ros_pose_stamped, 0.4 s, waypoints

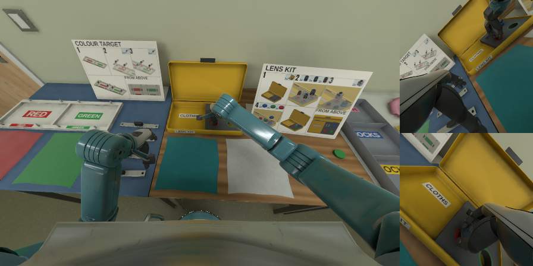R 568 -68 48, 0 0 -100, 100 0 0, 23, tips 15 29 124, 22 64 125, 4 69 125. L 370 184 112, -4 0 -100, -100 0 4, 96, tips 15 12 123, 21 -106 124, 4 -106 125. Base. Head 0 55. Camera 138 0 557, 57 0 -82, 0 -100 0
right_pose: {position: {x: 0.5682, y: -0.0684, z: 0.0483}, orientation: {x: 0.708, y: 0.706, z: 0.000, w: 0.003}}
right_gripper: {position: 0.0227}
right_thumb: {thumb_x: 0.0149, thumb_y: 0.0290, thumb_z: 0.1239}
right_index: {index_x: 0.0216, index_y: 0.0645, index_z: 0.1250}
right_middle: {middle_x: 0.0038, middle_y: 0.0690, middle_z: 0.1252}
left_pose: {position: {x: 0.3697, y: 0.1840, z: 0.1119}, orientation: {x: 0.707, y: -0.707, z: -0.014, w: 0.014}}
left_gripper: {position: 0.0960}
left_thumb: {thumb_x: 0.0151, thumb_y: 0.0120, thumb_z: 0.1231}
left_index: {index_x: 0.0212, index_y: -0.1057, index_z: 0.1242}
left_middle: {middle_x: 0.0041, middle_y: -0.1062, middle_z: 0.1253}
base: {forward: 0.0000, left: 0.0000, turn_left: 0.000}
head: {pan: -0.001, tilt: 0.960}

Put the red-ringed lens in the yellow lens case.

right_pose: {position: {x: 0.5683, y: -0.0686, z: 0.0481}, orientation: {x: 0.708, y: 0.706, z: 0.000, w: 0.002}}
right_gripper: {position: 0.0285}
right_thumb: {thumb_x: 0.0146, thumb_y: 0.0257, thumb_z: 0.1243}
right_index: {index_x: 0.0206, index_y: 0.0670, index_z: 0.1252}
right_middle: {middle_x: 0.0036, middle_y: 0.0720, middle_z: 0.1255}
base: {forward: 0.0000, left: -0.0002, turn_left: 0.000}
head: {pan: 0.000, tilt: 0.960}
